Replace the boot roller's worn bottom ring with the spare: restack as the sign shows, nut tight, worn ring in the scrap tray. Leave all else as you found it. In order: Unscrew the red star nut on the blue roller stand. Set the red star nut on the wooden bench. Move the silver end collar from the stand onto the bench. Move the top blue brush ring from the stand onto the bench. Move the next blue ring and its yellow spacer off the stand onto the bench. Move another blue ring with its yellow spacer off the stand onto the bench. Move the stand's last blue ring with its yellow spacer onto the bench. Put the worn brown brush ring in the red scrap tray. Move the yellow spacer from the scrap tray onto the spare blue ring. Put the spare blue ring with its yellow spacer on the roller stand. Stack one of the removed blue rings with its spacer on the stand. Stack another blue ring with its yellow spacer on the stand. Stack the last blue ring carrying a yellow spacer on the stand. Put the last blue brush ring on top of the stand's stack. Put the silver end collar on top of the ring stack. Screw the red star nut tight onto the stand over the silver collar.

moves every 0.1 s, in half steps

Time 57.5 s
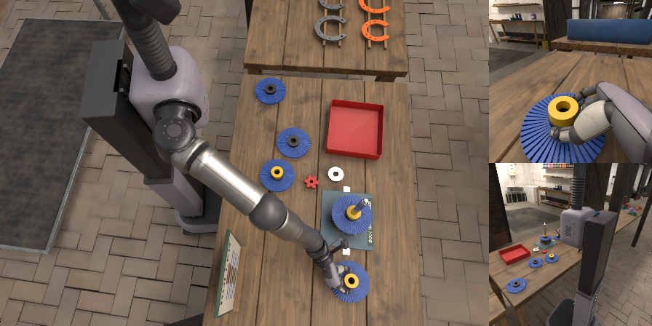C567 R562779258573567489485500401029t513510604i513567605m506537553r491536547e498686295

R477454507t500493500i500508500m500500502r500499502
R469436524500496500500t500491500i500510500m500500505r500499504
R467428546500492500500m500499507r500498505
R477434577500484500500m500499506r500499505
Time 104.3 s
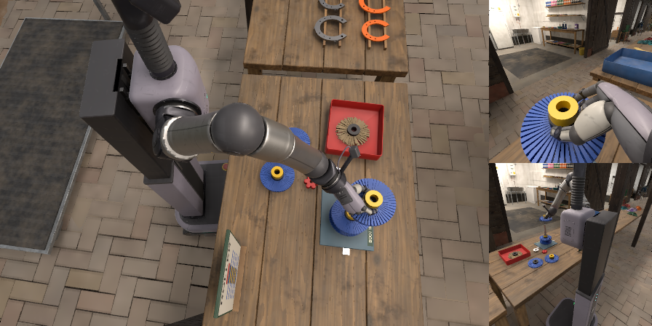C567 R566708307573567515520500402026t512512604i513564605m505538553r491536547e487619315

R502540530t502517497i501484497
R500526514
hold
hold
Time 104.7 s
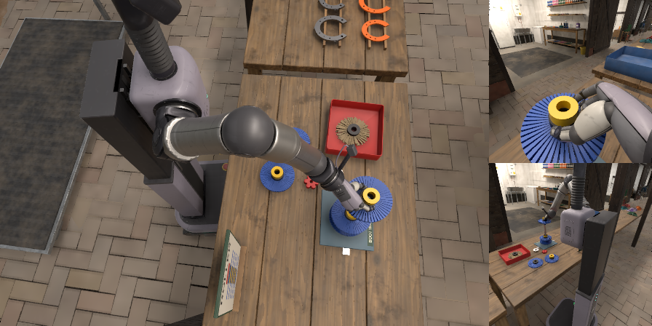C567 R567713309573567515521500402026t513513604i512564605m505538553r491536547e491622316

hold
hold
R498512502
R498526502
R500536502
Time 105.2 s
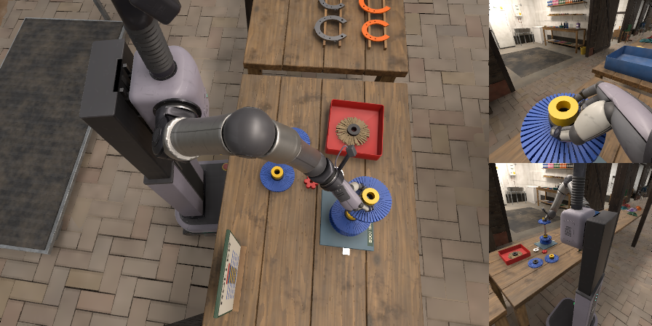C567 R566714309573567515521500402026t513513604i512564605m505538553r491536547e492623315

R500540502
R498542504
R498544504
R498554502
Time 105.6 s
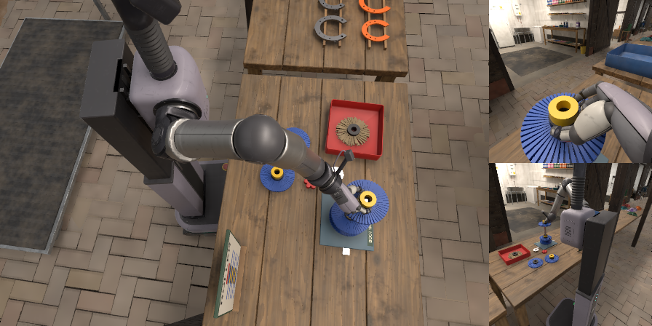C567 R567721309573567515521500402026t513513604i512564605m505538553r491536547e496629315

R498568502
R496588502
R498600502
R496602502
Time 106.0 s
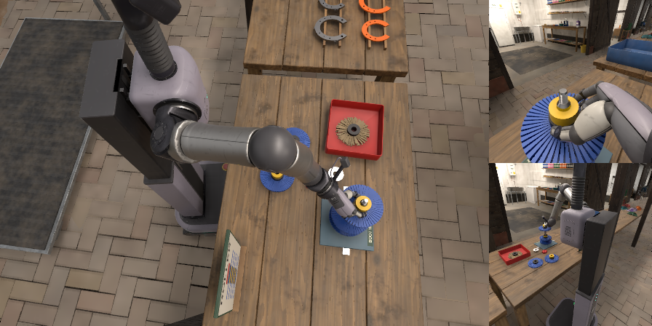C567 R567735309573567515521500402026t513513604i512564605m505538553r491536547e503639314

R496594502
R496574502
R498554502
R498532502
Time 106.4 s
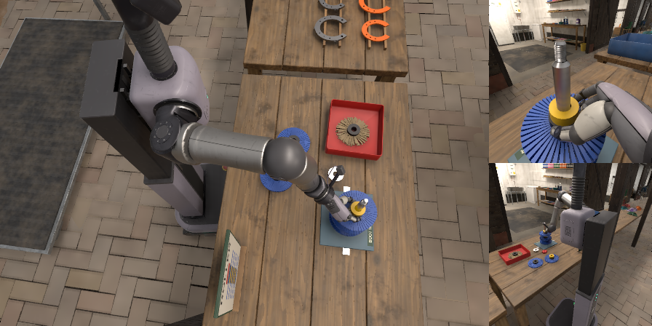C567 R567748309573567515521500402026t513513604i512564605m505538553r491536547e508651314

hold
hold
hold
hold
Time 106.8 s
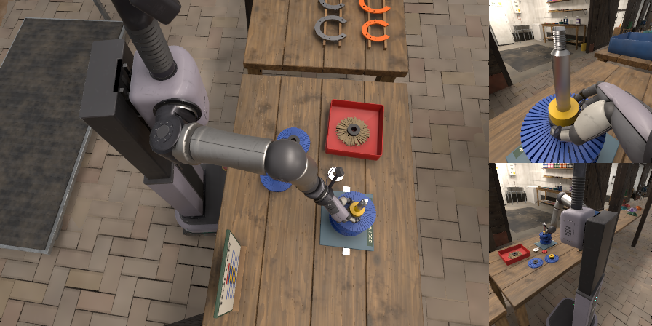C567 R567750309573567515521500402026t513513604i512564605m505538553r491536547e508653314

hold
R498498502t501512499i501487498
R498496502t500504500i500496500
Rt500499500i500501500
R496494502t500498500i500502500
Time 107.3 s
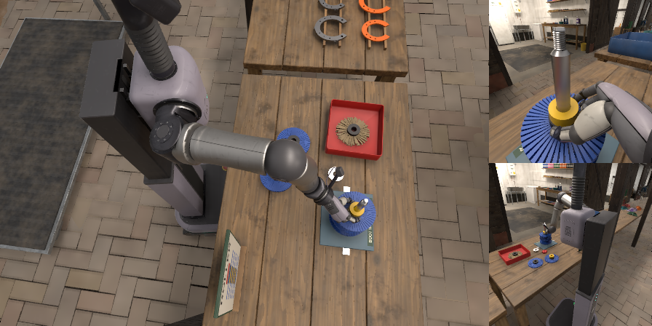C567 R567750309573567515521500402028t513511604i512566606m505538553r491536547e508653314

R480480498t500497500i500503500
R459466495t500496500i500504500
R437456495500498500500t500490500i500511500m500499504r500499504
R424458503500496500500t500492500i500509500m500498506r500498505
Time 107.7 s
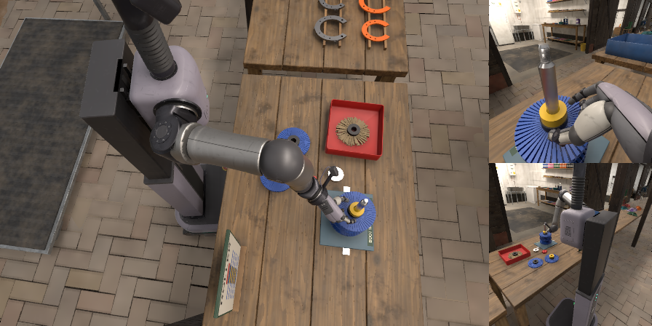C567 R560745308573567516521500402039t512505605i512574606m505537555r491535549e506648312

R416480522500490500500m500498506r500498506
R413508545500484500500m500500505r500499504e500504500
R409532561500480500500m500500504r500500503e516532512
R404546574500478500500
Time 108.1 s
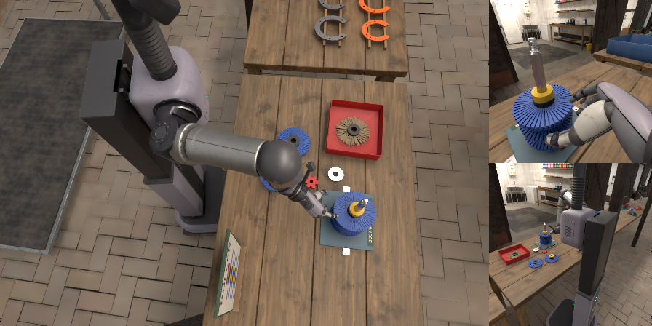C567 R546747315571567522530500404043t513501604i512577606m505536561r491534555e505647311

R401550578500476500500r500500501
R399554581500476500500
R399554581500474500500
R399554583502474500500
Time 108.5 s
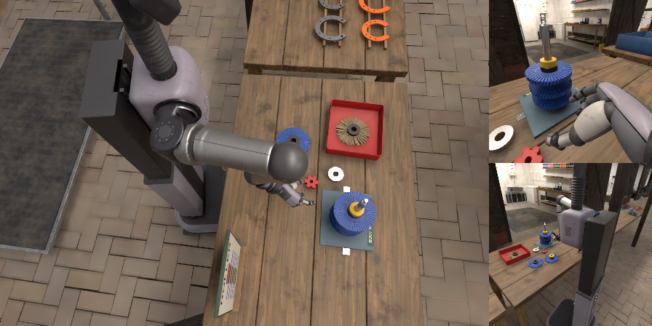C567 R529755328567567531542500409043t513501604i512577606m505536562r491534555e510659316

R399554583502474500500
R401554580500476500500
R403552578500476500500
R408550575500478500500
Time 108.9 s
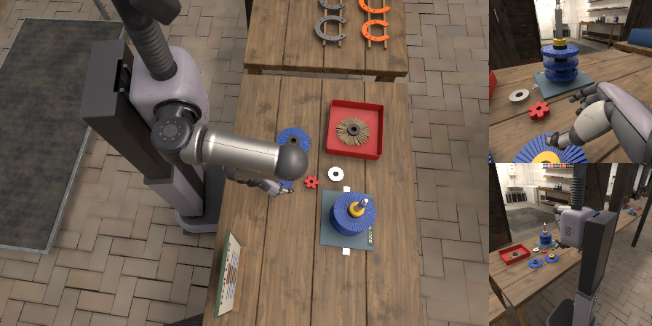C567 R513764340562567540555500416043t513501604i512577606m505536562r491534555e512677323

R423542562500480500500
R441530547500486500500
R463518529500490500500
hold
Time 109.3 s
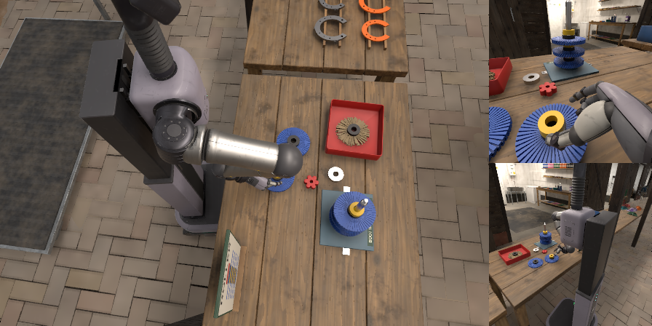C567 R504769348559567545561500421043t513501604i512577606m505536562r491534555e511690329

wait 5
R500500502
hold
hold
R509520511
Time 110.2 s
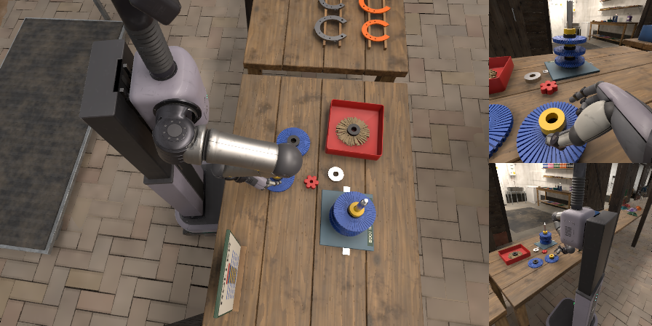C567 R503770348559567546561500421043t513501604i512577606m505536562r491534555e511691330

R519540520
R523552523
R523550521
R516534514
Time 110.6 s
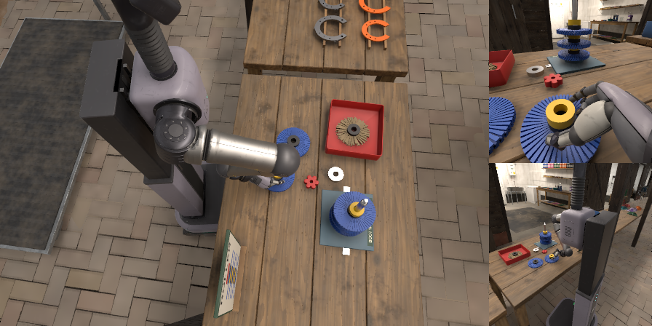C567 R507777351559567545561500421043t513501604i512577606m505536562r491534555e510694331

hold
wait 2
Rt500503500i501498500
Rt500508500i501493500m500500499r500500499
Rt500514500i501488500m500500497r500500497
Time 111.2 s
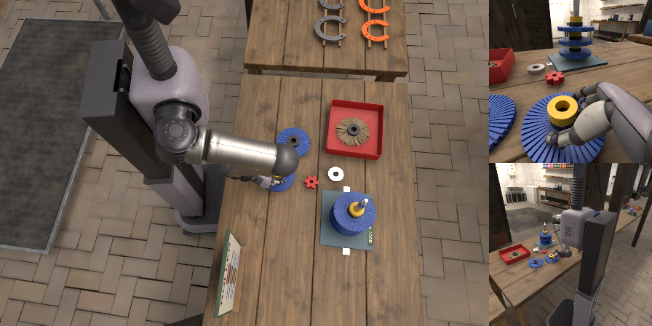C567 R508779352559567546561500421040t514503605i513575606m505536562r491534555e509696332

Rt500517499i501484499
R500486500t499516498i500485498m500500497
R504460498500502500500t499515497i500485497m500500497r500500498
R515428490500504498500t501515497r500500498
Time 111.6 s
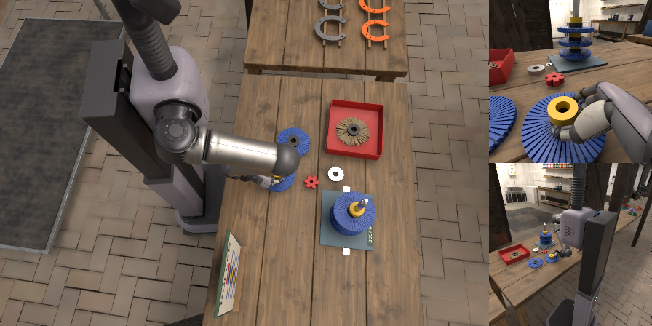C567 R508777352559567545561500421025t513514604i513566605m505536558r491534552e510694332

R534404478500508498500t502516497i502485497m500500497r500500498e523402475
R550390464500512500500r500500498e518376466
R561384454500516500500m500500498r500501498
R566382450500518500500
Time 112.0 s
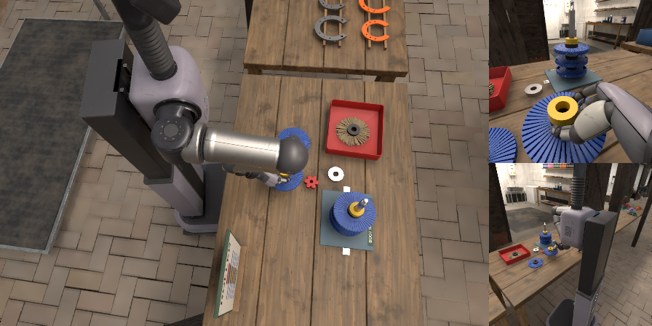C567 R515761347561567542557500418024t513514604i513566605m505536555r491534549e513676326

R568382450500518500500m500501498r500501498
R570384449500518498500
R570384449500518498500
R570384449500518498500
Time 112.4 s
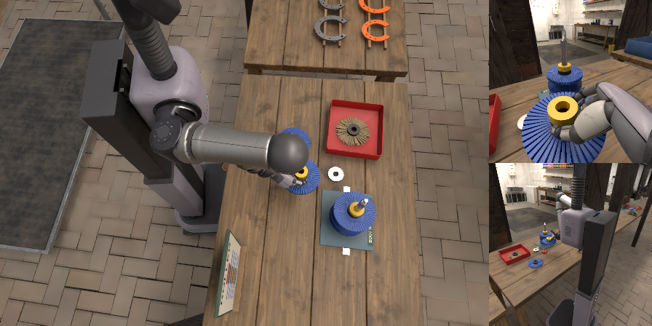C567 R527742338565567535548500412025t513514604i514566605m505537553r491535547e508650317

R570382449500518500500
R570382449500518500500
R570382449500518498500
R572384449502520498500
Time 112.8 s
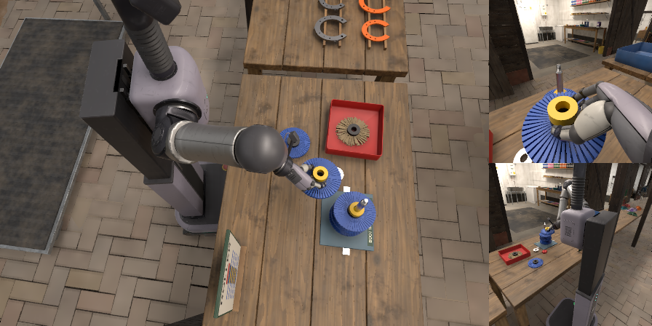C567 R539724329568567529539499408025t513514604i514566605m505537553r491535547e494628311

R576388447500520498500
R586404441500520498500
R597428432500518500500
R598460430500518500500
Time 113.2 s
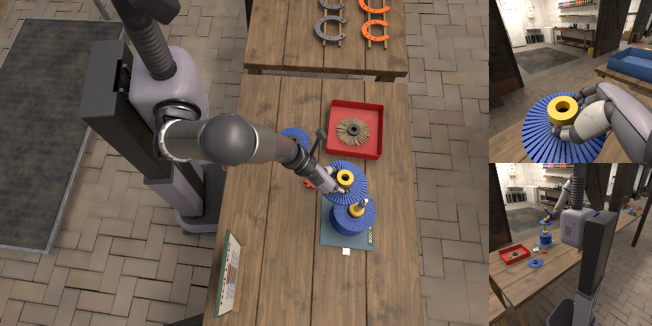C567 R553708319571567521529500404025t513514604i514566605m505537553r491535547e483618310

R591492435500514500500
R571518451500512498500
R543538471
R520538485
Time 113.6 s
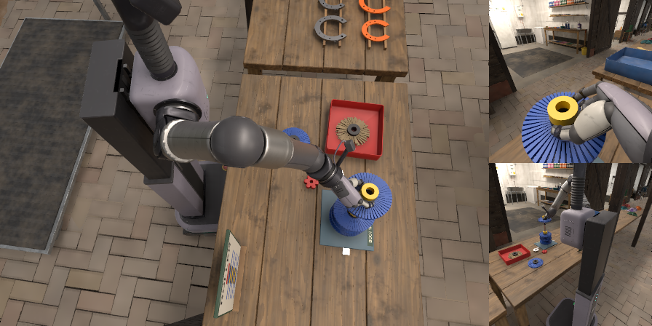C567 R566709310573567516522500402025t513514604i514566605m505537553r491535547e488622310

R507526495
Rt503516497i500485497m500501500r500501499
hold
hold
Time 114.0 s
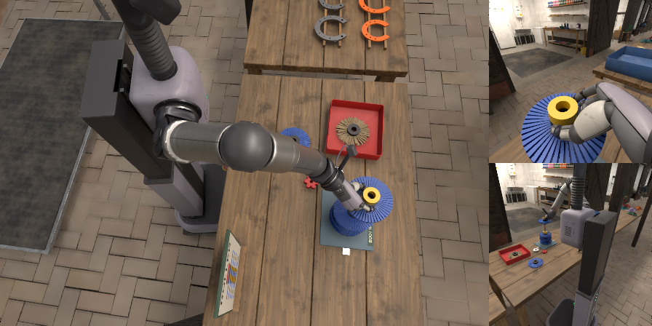C567 R567713309573566516521500402025t514514604i512565605m505538553r491536547e490625310

hold
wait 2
R496496502t500516497
hold
hold
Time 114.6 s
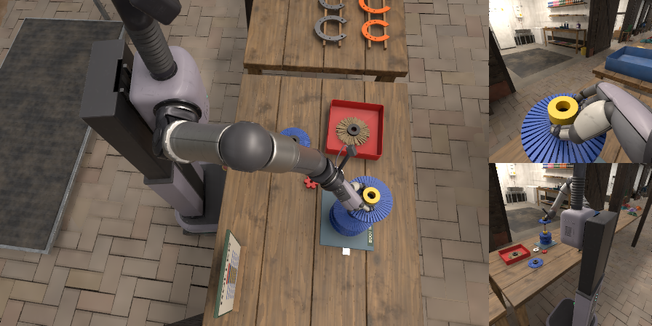C567 R567713309573566516521500402025t514514604i511565605m505538553r491536546e490624310

hold
R498512502
R498526502
R498536502
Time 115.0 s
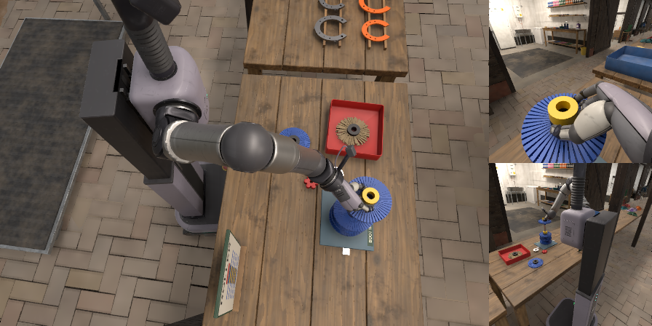C567 R567714309573566515521500402025t514514604i511565605m505538553r491536546e491626310

R498540502t499516497i503485498
R498540504
R498542504
R498552504
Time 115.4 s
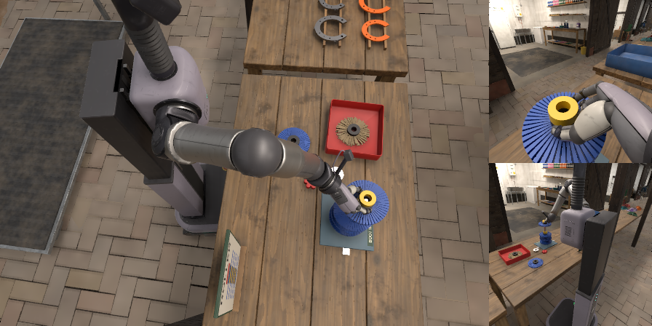C567 R567721309573566515521499402025t512514604i513566605m505538553r491536546e495630309

R498564502500500502500
R498574500
R498578500
R496568502
